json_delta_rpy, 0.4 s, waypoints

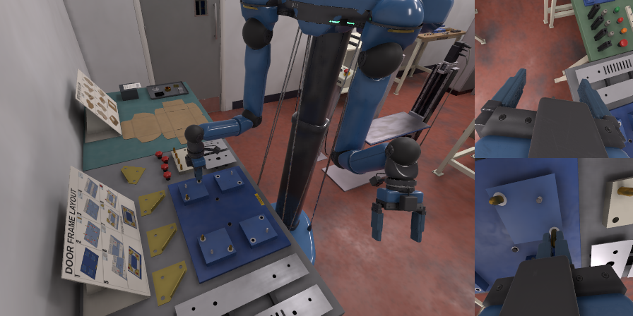R 387 -283 75, 0 0 -100, -50 -86 0, 10. L 394 446 288, 48 34 -81, 57 -82 0, 94. Base. Camera 956 311 861, -63 -43 -64, -58 81 3

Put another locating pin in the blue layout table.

{"right": {"position": {"x": 0.1, "y": -0.2, "z": -10.6}, "rotation": {"roll": -0.1, "pitch": -0.1, "yaw": 0.0}, "grip": 0.00}, "left": {"position": {"x": -0.1, "y": 0.1, "z": 0.0}}, "base": {"forward": 0.1, "left": 0.1, "turn_left": 0.0}}
